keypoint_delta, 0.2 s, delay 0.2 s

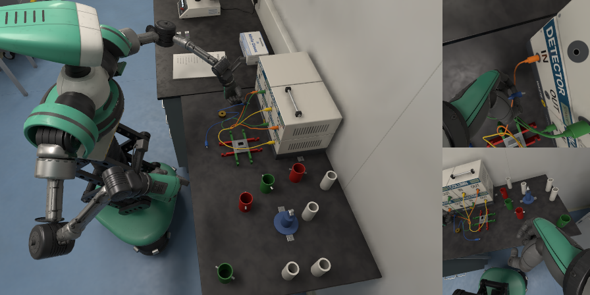R -155 748 429, -5 73 68, 92 30 -25, 14, tips 17 27 106, 17 67 108, 7 44 74, -10 40 66, -21 40 59. L 107 952 910, 56 55 -61, 9 -78 -62, 1, tips 17 -35 106, 19 -57 108, 7 -45 62, -10 -43 56, -22 -42 51. Base. Camera 1016, 0 82 58, 100 1 0

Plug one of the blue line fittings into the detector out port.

R499500500505501500497499502t500500500m500500500r500500500l500500500 L504501489500504503501497497t501486493i503514492m500500500r500500500l500500500 B500500500
